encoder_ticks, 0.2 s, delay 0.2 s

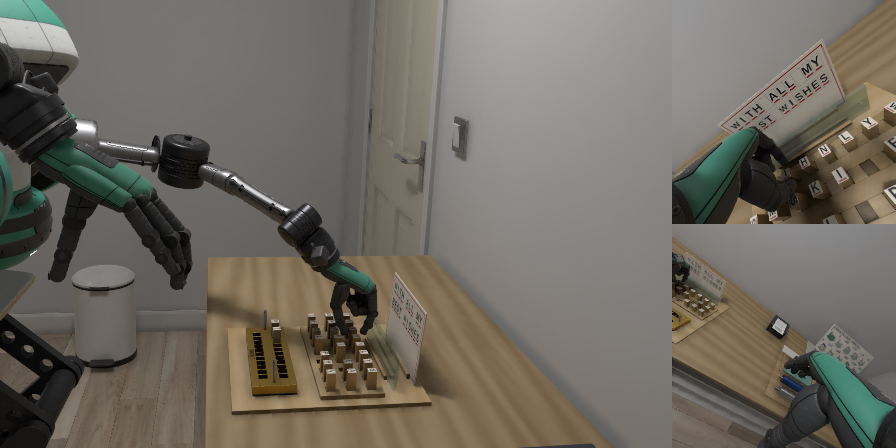R joints -35 70 87 117 90 -98 7, 338 -480 339, 0 0 -100, 100 0 0, 96, tips 15 -12 123, 21 106 124, 4 106 125, -13 107 122, -28 104 102. L joints 89 19 -96 69 50 -61 70, 659 49 48, 0 -1 -100, -100 -9 0, 10, tips 15 -29 124, 15 -65 125, 6 -43 74, -10 -40 66, -21 -39 60. Torso joints 240. Base. Camera 470 -1180 579, 11 96 -26, 99 -11 4
1648,2843,3037,3380,3071,937,2129,96,15,-12,123,21,106,124,4,106,125,-13,107,122,-28,104,102,3056,2263,952,2836,2621,1357,2839,10,15,-29,124,15,-65,125,6,-43,74,-10,-40,66,-21,-39,60,240,0,0,2048

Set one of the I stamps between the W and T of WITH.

1648,2843,3037,3381,3071,937,2129,96,15,-12,123,21,106,124,4,106,125,-13,107,122,-28,104,102,3056,2264,952,2838,2620,1356,2840,2,15,-34,124,16,-59,125,6,-44,74,-10,-40,66,-21,-39,60,240,0,0,2048
